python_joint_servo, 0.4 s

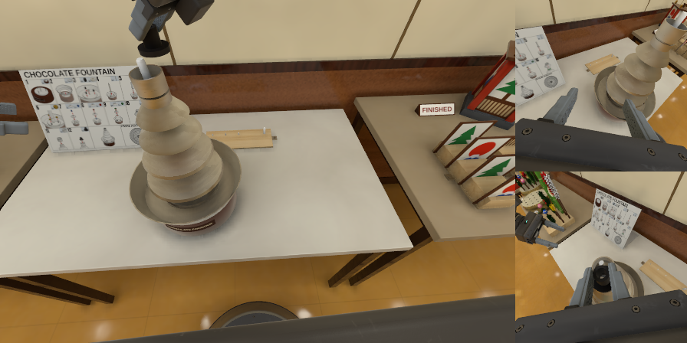R joints 136 10 -97 102 -42 8 -37, 500 117 525, 42 64 -64, 84 -54 0, 24. L joints 97 87 -71 115 -57 25 -93, 490 408 390, 55 -61 -57, -74 -67 0, 73. Torso joints 670. Base. Camera 125 -8 640, 62 -6 -78, -9 -100 0
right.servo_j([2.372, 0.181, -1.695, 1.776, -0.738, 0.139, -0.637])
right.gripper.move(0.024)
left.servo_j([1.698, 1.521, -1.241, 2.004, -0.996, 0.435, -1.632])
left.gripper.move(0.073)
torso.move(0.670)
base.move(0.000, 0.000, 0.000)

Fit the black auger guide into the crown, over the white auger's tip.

right.servo_j([2.333, 0.086, -1.711, 1.653, -0.725, 0.135, -0.674])
right.gripper.move(0.000)
left.servo_j([1.699, 1.519, -1.240, 2.006, -0.997, 0.434, -1.629])
